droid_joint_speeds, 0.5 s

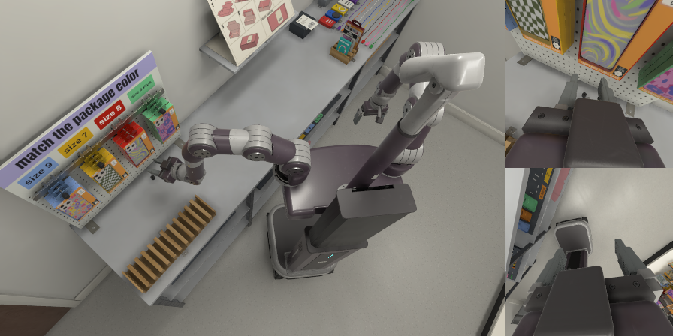R joints 8 18 36 114 0 12 -8, 345 -227 215, 0 0 -100, 0 -100 0, 94. L joints 83 55 21 99 -22 -61 4, 197 721 221, 43 81 -41, 89 -46 2, 40. Torso joints 825. Base. Camera -397 400 1435, 41 -6 -91, -10 -99 2

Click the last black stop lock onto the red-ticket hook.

[0.00, 0.00, 0.00, 0.00, 0.00, 0.00, -0.01, 0.00, -0.33, 0.68, -0.22, -0.77, 0.72, 0.87, -0.12, 0.58, 0.000, 0.000, 0.000, 0.000]
